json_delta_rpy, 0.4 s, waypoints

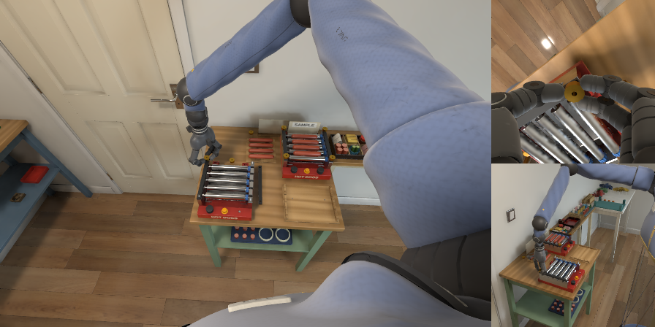R 796 -75 100, 0 -1 -100, 47 -88 0, 17, tips 0 -22 159, 15 18 160, -15 16 160. Base. Head -19 51. Camera 132 -29 869, 59 -20 -78, -33 -94 0

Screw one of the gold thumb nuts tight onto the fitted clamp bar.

{"arm": {"position": {"x": 0.8, "y": 0.6, "z": 0.3}, "rotation": {"roll": 0.1, "pitch": -0.2, "yaw": -49.5}, "grip": 0.00, "thumb": {"thumb_x": 0.0, "thumb_y": 9.6, "thumb_z": -3.9}, "index": {"index_x": 0.0, "index_y": -6.3, "index_z": -3.1}, "middle": {"middle_x": 0.0, "middle_y": -6.1, "middle_z": -3.0}}}
